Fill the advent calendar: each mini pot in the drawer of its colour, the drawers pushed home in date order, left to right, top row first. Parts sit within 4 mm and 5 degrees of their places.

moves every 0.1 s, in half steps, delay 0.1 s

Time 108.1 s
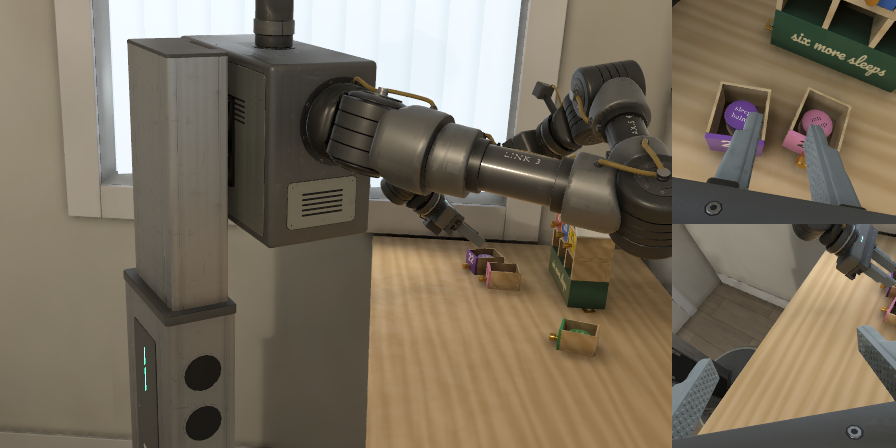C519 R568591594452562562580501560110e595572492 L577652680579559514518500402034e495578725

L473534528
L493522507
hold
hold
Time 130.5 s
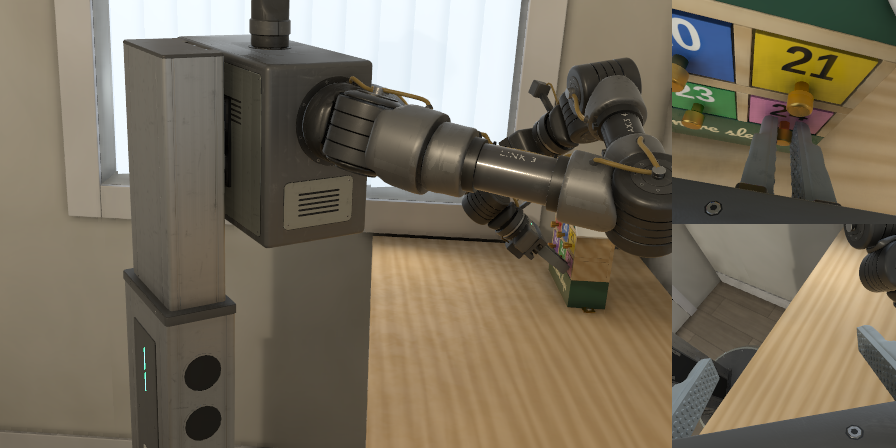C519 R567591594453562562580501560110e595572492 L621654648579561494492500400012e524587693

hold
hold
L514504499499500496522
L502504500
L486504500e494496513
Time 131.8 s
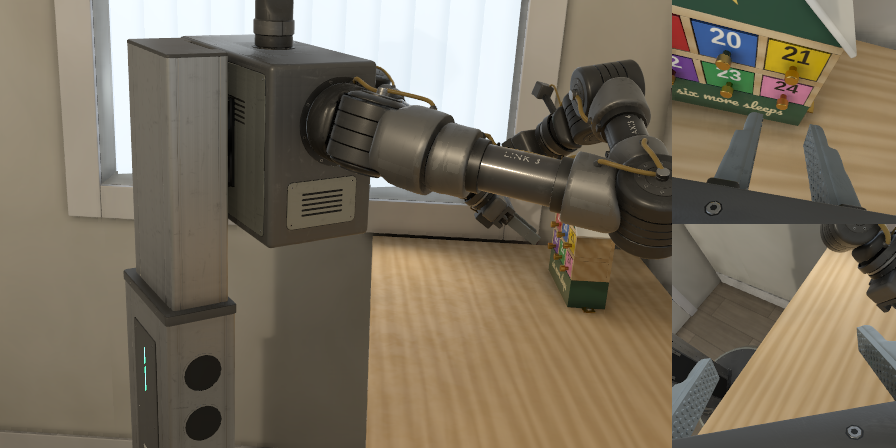C519 R568592594452562562580501560110e595572492 L604636649580559494493499400034e516575708

L490448500
R500500500 L496476499500498500500e505476497
L498490498
hold
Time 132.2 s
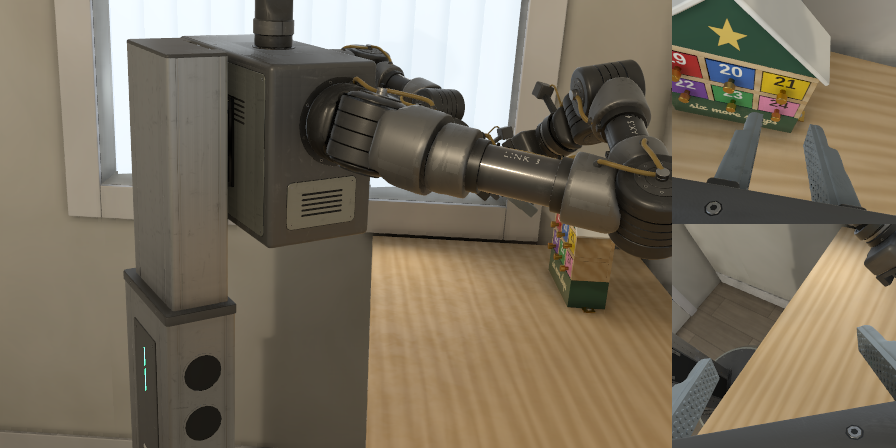C519 R568591594452562562580501560110e595572492 L601624649580559495494500400034e517566709

hold
hold
hold
hold
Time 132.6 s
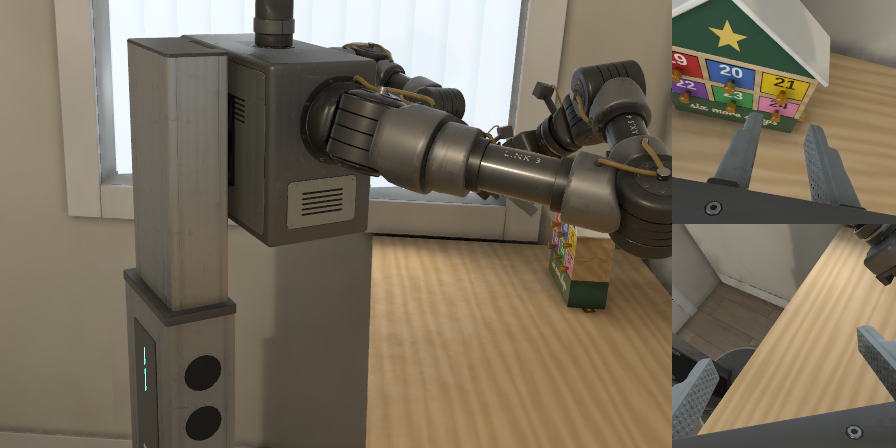C519 R568592593452562562580501560110e595572492 L601624649580559495494500400034e517566709

hold
hold
hold
hold
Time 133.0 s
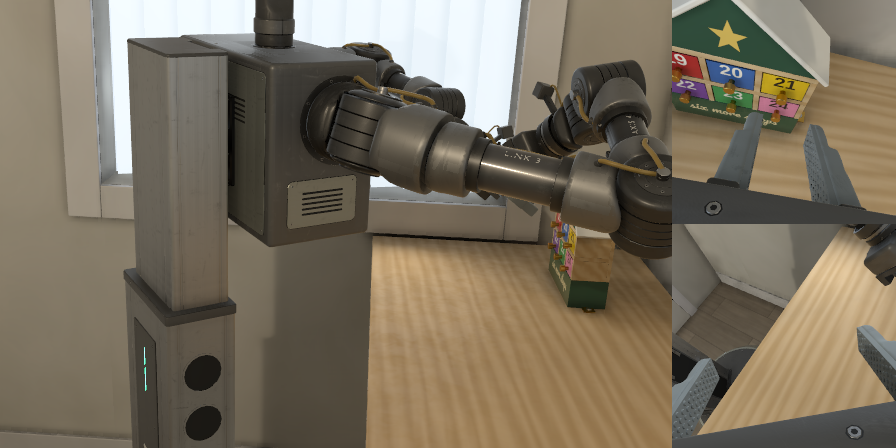C519 R568592593452562562580501560110e595572492 L601624649580559495494500400034e517566709

hold
hold
hold
hold
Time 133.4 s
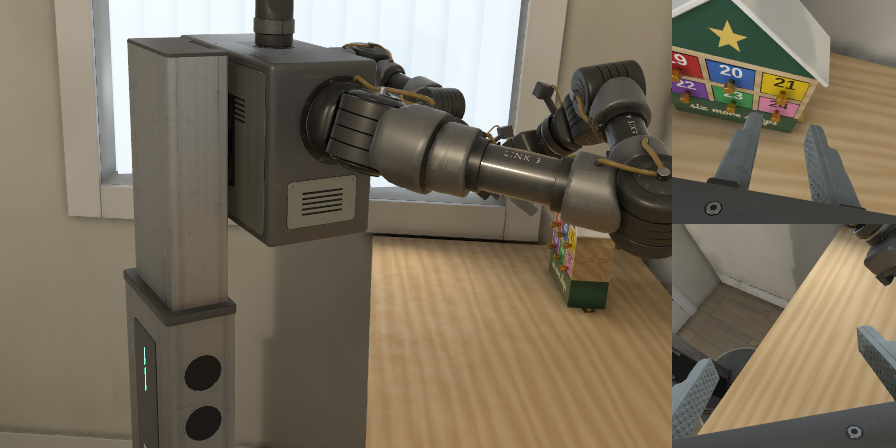C519 R568592593452562562580501560110e595572492 L601624649580559495494500400034e517566709

done
